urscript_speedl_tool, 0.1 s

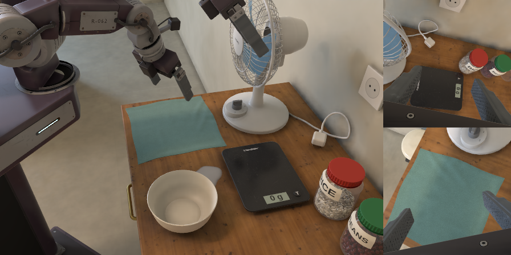R -56 545 815, 26 91 31, 77 0 -64, 110. L 131 347 686, 60 80 -4, 14 -15 -98, 80. Camera 711, 0 65 76, 100 0 0

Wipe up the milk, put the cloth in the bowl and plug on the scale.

speedl(in_tool([-0.041, -0.006, 0.080, 0.00, 0.00, 0.00]), a=5) # right
rq_move(0) # right
speedl(in_tool([-0.055, -0.014, 0.074, 0.00, 0.00, 0.00]), a=5) # left
rq_move(70) # left
